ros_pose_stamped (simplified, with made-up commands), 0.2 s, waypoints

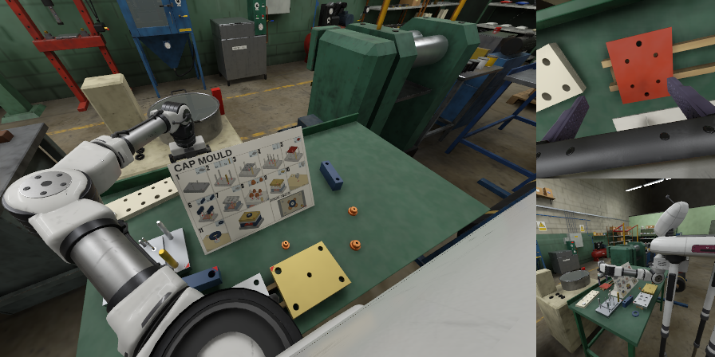R 842 -15 97, 0 1 -100, 1 -100 -1, 110. Base. Head -26 47. Camera 242 -35 607, 62 -30 -73, -43 -90 0
pose: {position: {x: 0.8425, y: -0.0149, z: 0.0973}, orientation: {x: -1.000, y: -0.004, z: 0.002, w: 0.006}}
gripper: {position: 0.1098}
base: {forward: 0.0000, left: 0.0000, turn_left: 0.000}
head: {pan: -0.448, tilt: 0.817}

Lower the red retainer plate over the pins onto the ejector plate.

pose: {position: {x: 0.8455, y: -0.0430, z: 0.0693}, orientation: {x: -1.000, y: 0.001, z: -0.002, w: 0.004}}
